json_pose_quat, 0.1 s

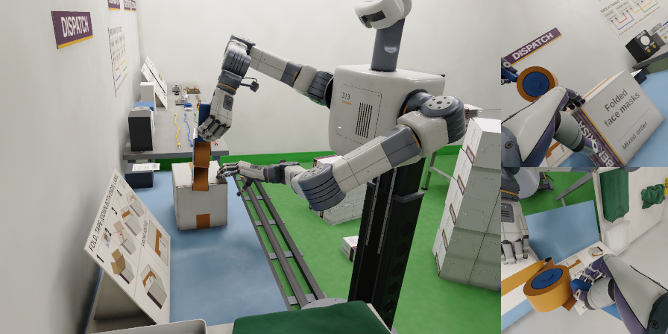R 512 -222 374, 47 -52 -71, 10 83 -55, 16, tips 21 32 125, 21 65 126, 4 60 125, -12 55 121, -26 56 108. L 391 -299 148, 54 -43 -72, -56 45 -69, 84, tips 15 3 124, 21 -96 125, 4 -96 125, -12 -97 122, -27 -96 107. Base. Camera 924 755 702, -47 -80 -38, -87 49 3
{"right": {"position": [0.512, -0.222, 0.374], "rotation": [0.245, -0.021, 0.925, -0.289], "gripper": 0.016, "thumb": [0.021, 0.032, 0.125], "index": [0.021, 0.065, 0.126], "middle": [0.004, 0.060, 0.125], "ring": [-0.012, 0.055, 0.121], "little": [-0.026, 0.056, 0.108]}, "left": {"position": [0.391, -0.299, 0.148], "rotation": [0.162, -0.402, 0.836, -0.337], "gripper": 0.084, "thumb": [0.015, 0.003, 0.124], "index": [0.021, -0.096, 0.125], "middle": [0.004, -0.096, 0.125], "ring": [-0.012, -0.097, 0.122], "little": [-0.027, -0.096, 0.107]}, "base": [0.000, 0.000, 0.000]}

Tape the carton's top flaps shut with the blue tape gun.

{"right": {"position": [0.521, -0.194, 0.370], "rotation": [0.219, -0.053, 0.896, -0.383], "gripper": 0.001, "thumb": [0.018, 0.061, 0.112], "index": [0.020, 0.045, 0.120], "middle": [0.005, 0.053, 0.123], "ring": [-0.012, 0.054, 0.120], "little": [-0.027, 0.058, 0.109]}, "left": {"position": [0.391, -0.299, 0.139], "rotation": [0.155, -0.402, 0.843, -0.322], "gripper": 0.068, "index": [0.021, -0.087, 0.126], "middle": [0.005, -0.086, 0.125], "ring": [-0.012, -0.096, 0.121], "little": [-0.028, -0.097, 0.106]}}
